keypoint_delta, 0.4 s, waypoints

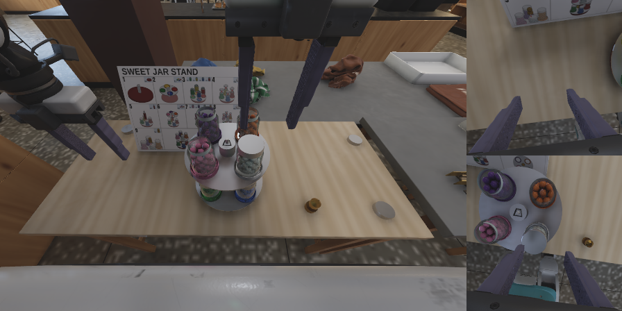R 57 168 202, 0 100 0, 100 0 0, 68. L -315 306 237, 0 100 0, 100 0 1, 76. Base. Head 0 53. Camera 495, 0 80 60, 100 0 0

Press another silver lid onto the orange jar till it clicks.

R635571485493500501505500501 L500500500 B500500500
